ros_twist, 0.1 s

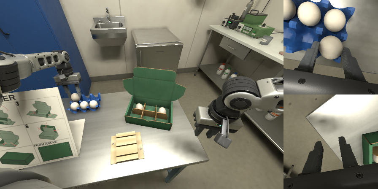R 363 -138 142, 4 0 -100, -8 100 0, 30. L 455 514 72, -23 -10 -97, -41 91 1, 43. Base. Head 16 45. Camera 118 22 530, 68 19 -71, 27 -96 0

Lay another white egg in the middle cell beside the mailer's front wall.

right_twist: {linear: {x: 0.000, y: 0.000, z: 0.000}, angular: {x: 0.00, y: 0.00, z: 0.00}}
right_gripper: {position: 0.030}
left_twist: {linear: {x: 0.000, y: -0.062, z: 0.128}, angular: {x: 0.01, y: -0.05, z: -0.04}}
left_gripper: {position: 0.040}
cmd_vel: {linear: {x: 0.000, y: 0.000}, angular: {z: 0.00}}
head: {pan: 0.00, tilt: 0.00}
